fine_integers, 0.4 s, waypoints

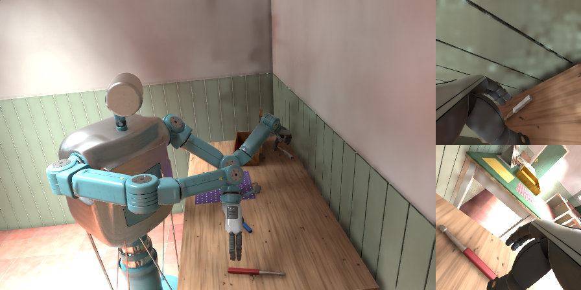R 578 -9 99, 0 0 -100, 51 -86 0, 69, tips 15 5 124, 21 89 126, 4 89 125. L 357 726 115, -32 21 -92, -31 -94 -11, 70, tips 15 -4 124, 21 -89 126, 4 -89 125. Base. Camera 1068 -662 796, -58 72 -39, 80 60 -9
57759,-926,9936,-30285,-8292,63,6915,1528,470,12433,2104,8869,12555,415,8900,12531,35702,72641,11531,-28947,4311,5300,7009,1533,-387,12437,2104,-8870,12555,416,-8922,12529,0,0,0

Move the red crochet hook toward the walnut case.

59140,-1170,7015,-30514,-7339,89,5103,1538,1424,12440,2104,8288,12563,415,8470,12482,33521,80982,8102,-28943,3641,5717,5227,1542,-1364,12452,2104,-8323,12566,415,-8440,12529,-13,8,1
